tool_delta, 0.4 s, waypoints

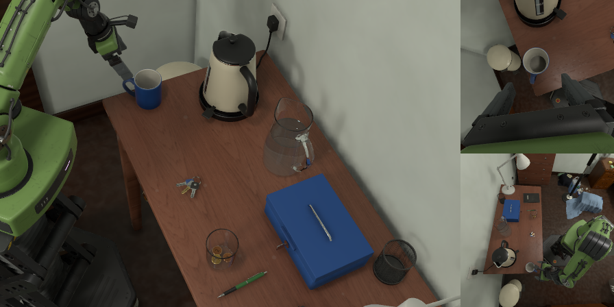R -198 1226 1133, 36 93 10, 25 0 -97, 94. Camera 1409, 6 82 57, 100 -7 0

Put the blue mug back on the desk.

done
